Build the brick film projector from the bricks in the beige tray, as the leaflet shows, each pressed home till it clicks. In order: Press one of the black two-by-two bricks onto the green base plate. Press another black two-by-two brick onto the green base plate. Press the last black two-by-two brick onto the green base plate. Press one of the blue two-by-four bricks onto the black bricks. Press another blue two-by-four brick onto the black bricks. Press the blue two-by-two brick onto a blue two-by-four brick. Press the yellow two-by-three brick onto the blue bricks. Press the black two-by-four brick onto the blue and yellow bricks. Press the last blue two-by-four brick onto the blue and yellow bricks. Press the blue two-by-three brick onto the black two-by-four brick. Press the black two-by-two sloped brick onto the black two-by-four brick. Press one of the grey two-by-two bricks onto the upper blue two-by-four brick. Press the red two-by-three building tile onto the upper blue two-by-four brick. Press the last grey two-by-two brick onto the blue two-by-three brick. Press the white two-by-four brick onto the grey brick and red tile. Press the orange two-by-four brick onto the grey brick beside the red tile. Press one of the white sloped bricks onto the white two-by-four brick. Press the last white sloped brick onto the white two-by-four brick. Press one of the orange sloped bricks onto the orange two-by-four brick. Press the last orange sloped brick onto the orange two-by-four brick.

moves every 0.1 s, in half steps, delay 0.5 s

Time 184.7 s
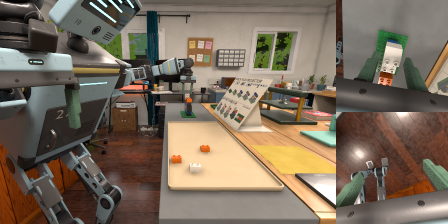C514 R451526308500600500460500409110e385489270 L537537543499600500600501501045e462502544

L490502393
L490504393
L492506394
L492512394
L492514394
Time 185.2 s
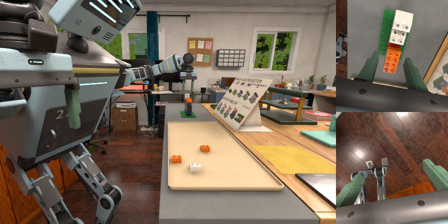C514 R450526308500600500460500409110e385489270 L535533522500600501600500501045e465502543

Re502500501 L491516396500502500500e548514469
L491520396e550512466
L494518395
L494520395
L491520396497502500500
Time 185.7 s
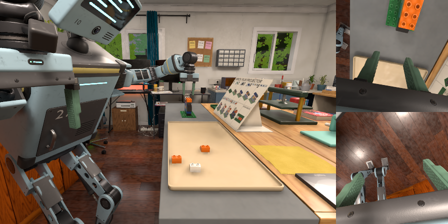C514 R450526308500600500460500409110e385489270 L533535493500600500600500500045e476507537

L491520396
L491518396e554508438
L492518397e551496436
L492518397500502500500e548488433
L492520397e547492422
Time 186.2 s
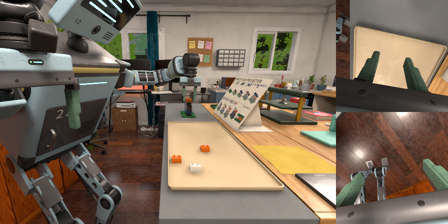C514 R451526308500600500460500409110e385489270 L531540465500600500600500499045e491511525

L492518397e543500417
L491518396e537492417
L491520396e533490416
L494518395e528498410
L492520397e523506403
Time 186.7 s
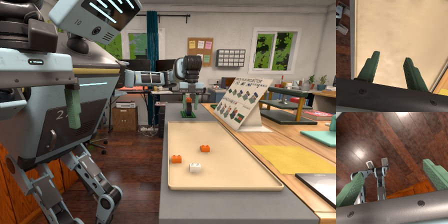C514 R450526308500600500460500409110e385489270 L528546433499600500600501498045e505511506

L491518396498502499500e517506401
L491520396e511506406
L492518397
L492518397
L494520395
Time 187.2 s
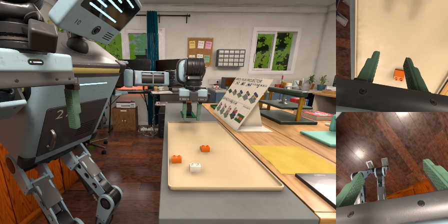C514 R451526308500600500460500409110e385489270 L526550407499600500600501498045e513511482

L492520397500502500500
L491520401
L493520415498502499500
L495522435
L498518458
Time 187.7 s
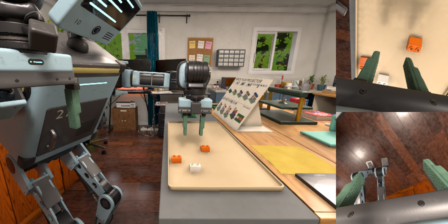C514 R450526308500600500460500409110e385489270 L524556379499600500600501497045e514512454

L498514473e490496474
L500506487
L501502496
hold
hold
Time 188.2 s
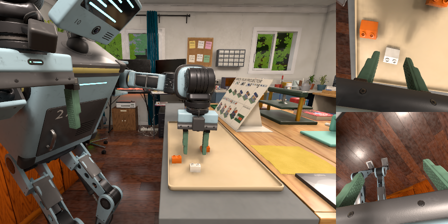C514 R450526308500600500460500409110e385489270 L522561358499600500600501496045e508514434

L502514501
L502528501
L502534501
L500530500
L500522500
